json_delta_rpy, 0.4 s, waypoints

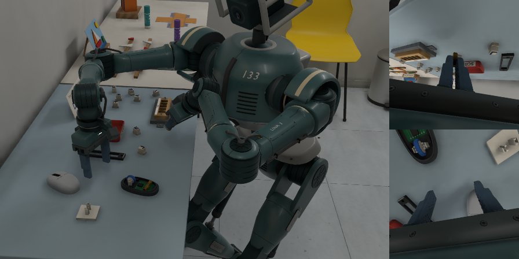R 508 -117 849, -2 3 -100, 94 35 -1, 69. L 228 -146 860, 7 -64 -77, 100 10 1, 6. Base. Camera 1014 803 1585, -58 -63 -52, -74 67 3

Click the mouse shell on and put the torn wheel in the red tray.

{"right": {"position": {"x": 67.3, "y": -58.5, "z": -10.9}, "rotation": {"roll": 1.1, "pitch": 0.1, "yaw": -7.0}, "grip": 0.69}, "left": {"position": {"x": -0.1, "y": 0.0, "z": 0.0}, "grip": 0.00}, "base": {"forward": -0.1, "left": 0.0, "turn_left": 0.0}}
